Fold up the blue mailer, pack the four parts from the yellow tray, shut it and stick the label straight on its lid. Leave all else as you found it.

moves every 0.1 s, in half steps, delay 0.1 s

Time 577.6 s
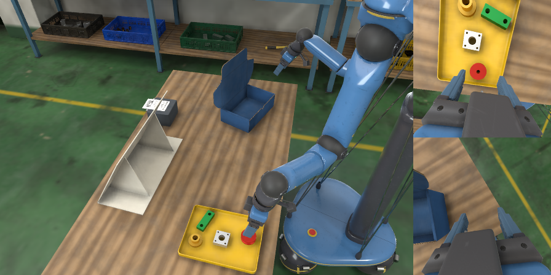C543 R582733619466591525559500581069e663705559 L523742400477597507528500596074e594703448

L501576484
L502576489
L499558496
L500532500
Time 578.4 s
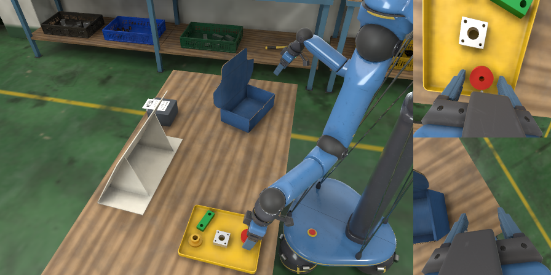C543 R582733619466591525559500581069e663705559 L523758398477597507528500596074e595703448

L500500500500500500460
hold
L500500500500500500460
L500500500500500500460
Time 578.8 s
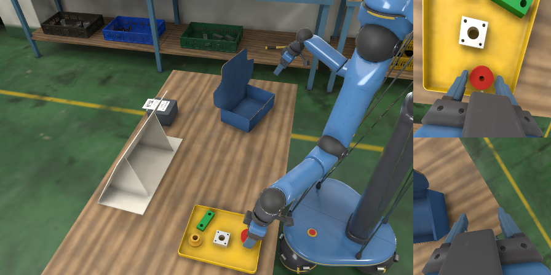C543 R581733618466591525559500581069e663705559 L523758398477597507528500596056e595703448

L500500500500500500490
L500500500500500500490
L500492500500500500490
L500454500
L500412500
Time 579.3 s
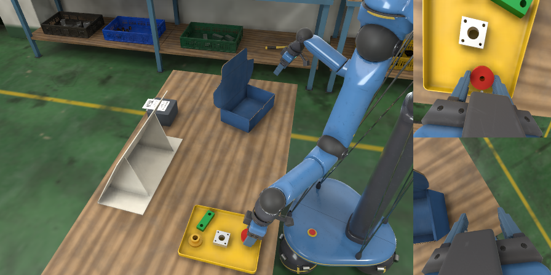C543 R582733618466591525559500581069e663705559 L523757398477597507528500596051e595703448

L500394500
L500398510
L497422541500502500500
L496452575500506500500
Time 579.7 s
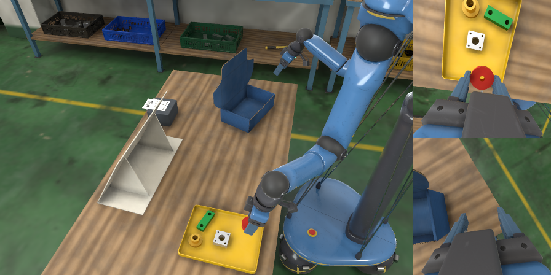C543 R582733618466591525559500581069e663705559 L523737398477597507528500596051e593702447

L496478597502506499500
R501500502 L495494605503506501500
L496500607501506502500
L496500607500506500500
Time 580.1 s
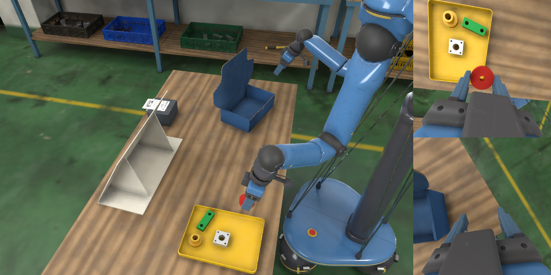C543 R581733619466591525559500581069e663705559 L522731418477597507532500595051e597704454

L496500607502506499500
L495502605503506501500
L495502605501506502500
L496502607501508502500
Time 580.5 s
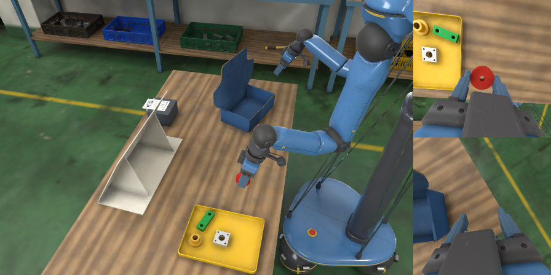C543 R582733619466591525559500581069e663705559 L520731441478597508536501593051e603705461

L494500608503508501500
L496500607502506499500
L496502607502506499500
L496502607503506501500
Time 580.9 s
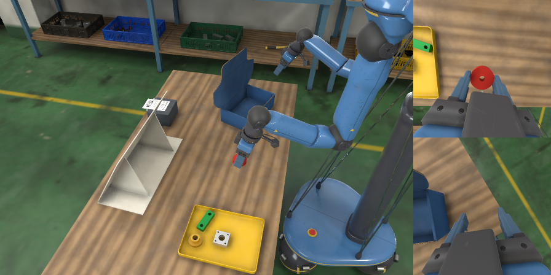C543 R582733619466591525559500581069e663705559 L519731464478597509541501591051e606705463

L499500608503506501500
L503500607501506502500
L508500606501508502500
L512500606502508499500
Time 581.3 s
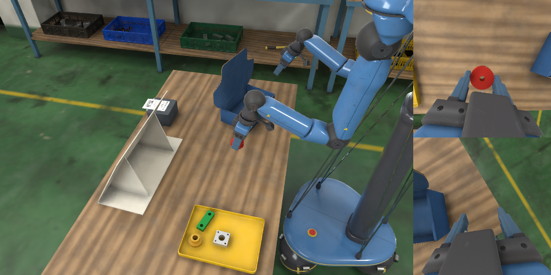C543 R582733619466591525559500581069e663705559 L519732488478597510545501590051e604705465

L515500606502506499500
L516502605502506499500
L516502605503506501500
L518500607503506501500
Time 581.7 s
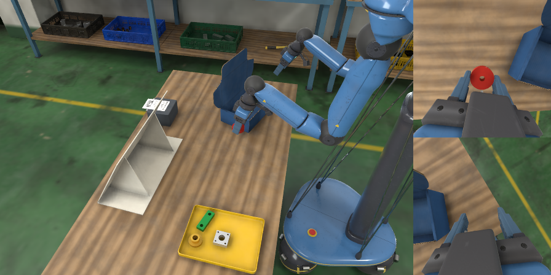C543 R582733619466591525559500581069e663705559 L521732511479597511549501587051e600705470

L518500607500508500500
L518500607500508500500
L518500607502506499500
L516500605502506499500
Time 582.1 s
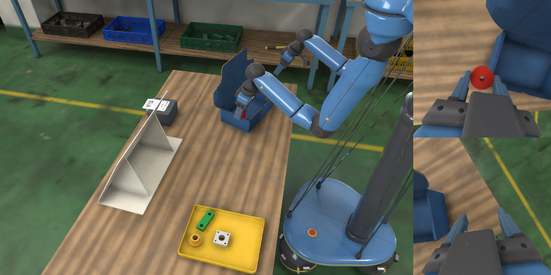C543 R582733619466591525559500581069e663705559 L525732534479597512553501585051e594703478

L516500605502506499500
L518500607503506501500
L518500607501506502500
L518500597500506500500
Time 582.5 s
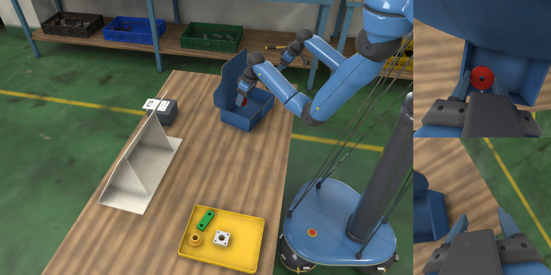C543 R582733619466591525559500581069e663705559 L528733557480597513557500582051e589699490

L510498561
hold
L500498500503502501500
hold
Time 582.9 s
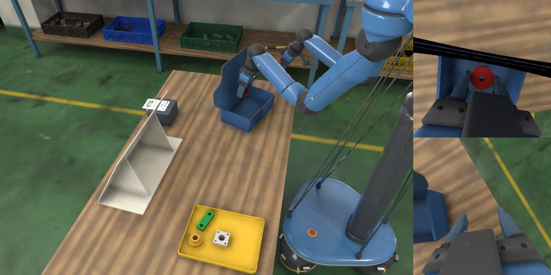C543 R582733619466591525559500581069e663705559 L531733571480597514559501581051e587695499

hold
hold
hold
hold
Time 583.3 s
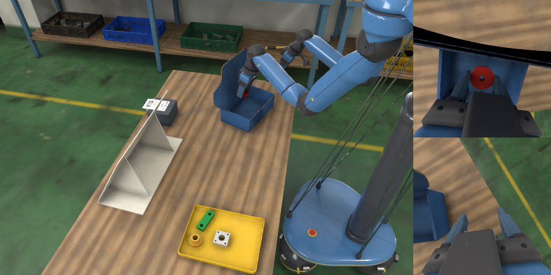C543 R582733618466591525559500581069e663705559 L530733571480597515560500580051e587695498

L498498501
hold
hold
hold
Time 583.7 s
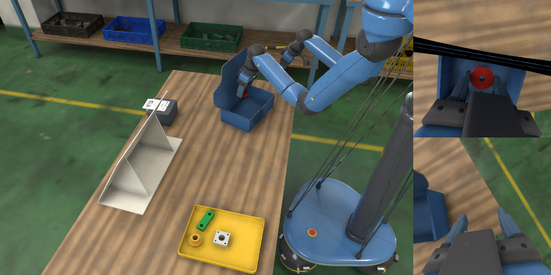C543 R582733619466591525559500581069e663705559 L530733571480597515560500580051e587695499

hold
L502544499
L502588499
L502594499
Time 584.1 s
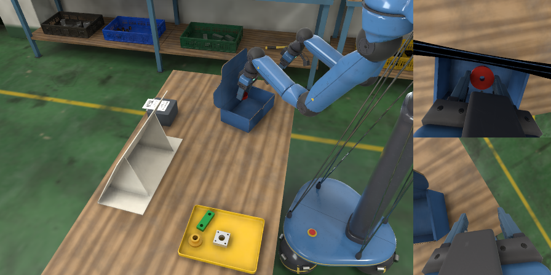C543 R582733619466591525559500581069e663705559 L530739571480597514560500580051e587695498

L500578500
L500562500
L502546499500500500514
L502526499
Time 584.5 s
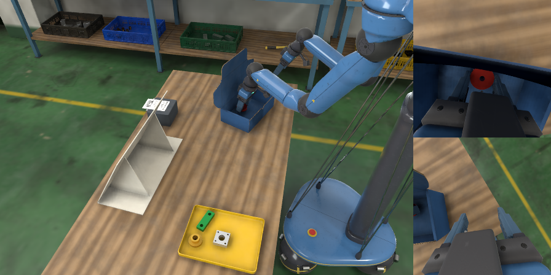C543 R582733619466591525559500581069e663705559 L530755571480597514560500580051e588696497

hold
hold
hold
hold
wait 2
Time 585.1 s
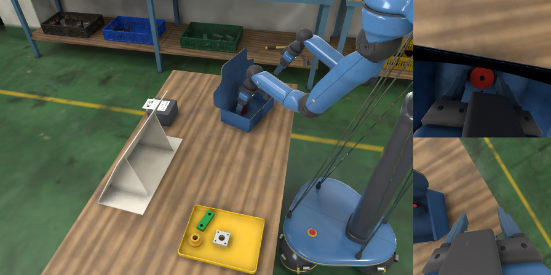C543 R582733619466591525559500581069e663705559 L530758571480597514560500580065e588696497

L500454500
L500410500
L499394498
L498402489
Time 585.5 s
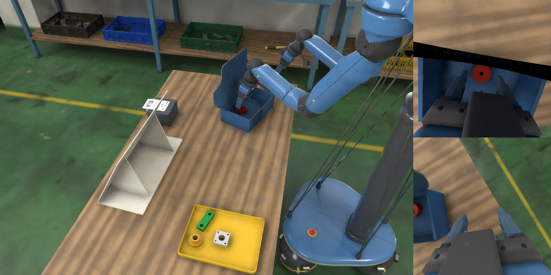C543 R582733619466591525559500581069e663705559 L530745571480597515560500580065e588696497

L492426457499496498500
L487454424499494498500
L483480405499494498500
L480496397498494497503
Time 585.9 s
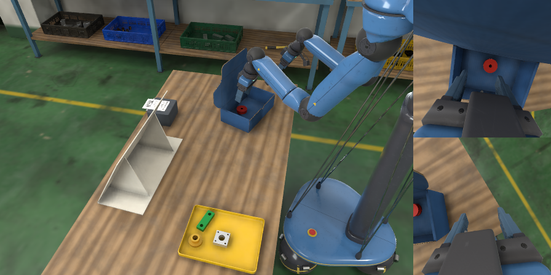C543 R582733619466591525559500581069e663705559 L528731560480597514558500582065e588697493

L481502394498494497500
L482502396498494497500
L482502396
L480502397499494498500
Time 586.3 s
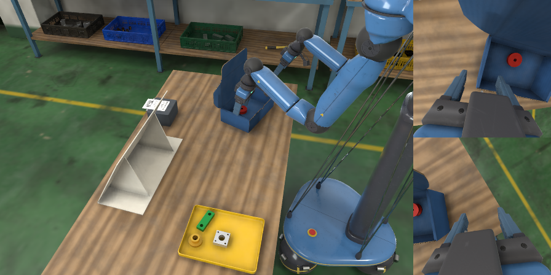C543 R582733619466591525559500581069e663705559 L524731537482598512554499584068e591701482

L480502397497494499500
L482502396496494498500
L482502396498494497500
L481500399499494498503
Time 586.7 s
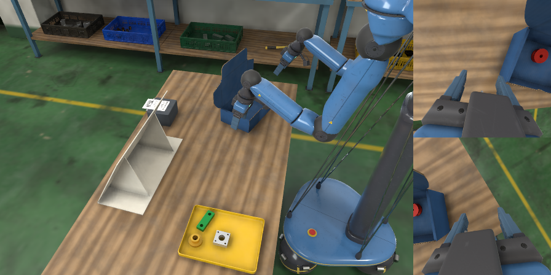C543 R582733619466591525559500581069e663705559 L521732514483598511551499586068e595704473

L481500399497494499500
L480502397496494498500
L480502397498494497500
L480500397499494498500
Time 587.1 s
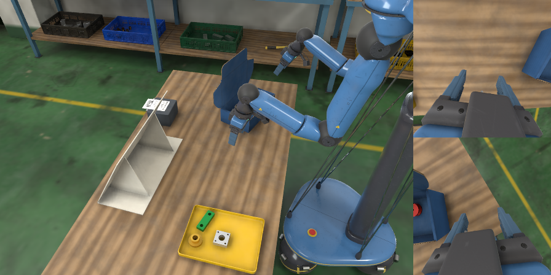C543 R582733619466591525559500581069e663705559 L517732491484598509547499588071e598704467

L480500397497494499500
L480502397496494498500
L480502397496494498500
L480502397497494499500
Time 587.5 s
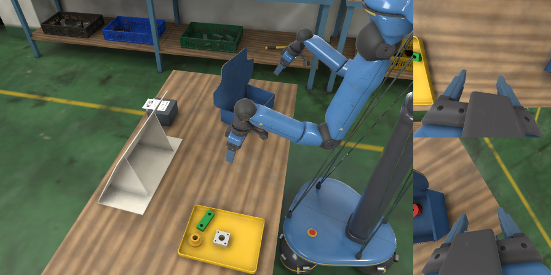C543 R582733619466591525559500581069e663705559 L513732468486599508543499590071e596704464

L480500397499494498500
L479500395498494497500
L480502397496494498500
L480502397496494498500
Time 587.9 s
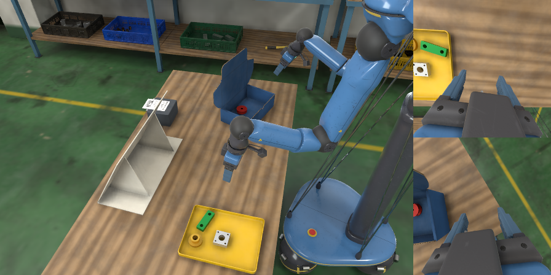C543 R582733619466591525559500581069e663705559 L509733446487599507539499592071e591703459

L480500397499494498500
L480500397499494498500
L479500395496494498500
L479500395496494498500
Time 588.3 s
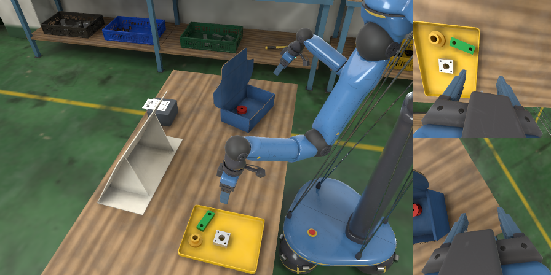C543 R582733619466591525559500581069e663705559 L505733423488599506535499594071e583700452

L480500397497494499500
L481506402497494499500
L486534423499494498500
L490558451
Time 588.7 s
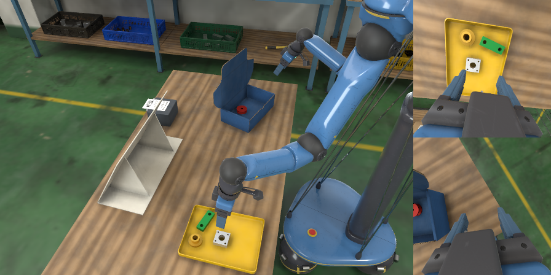C543 R582733619466591525559500581069e663705559 L501735401489599504531500595071e575695441

L494542477
L498514494
hold
hold
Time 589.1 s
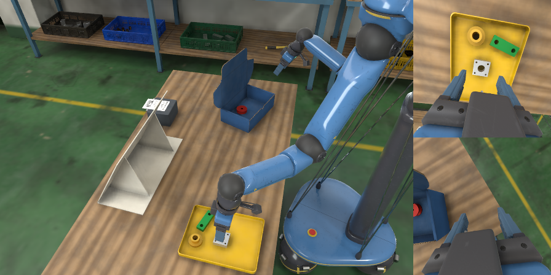C543 R582733618466591525559500581069e663705559 L501742396490599504530499595071e573693438

L498538497498504501500
L497576495498506501500
L498578497
L499558498
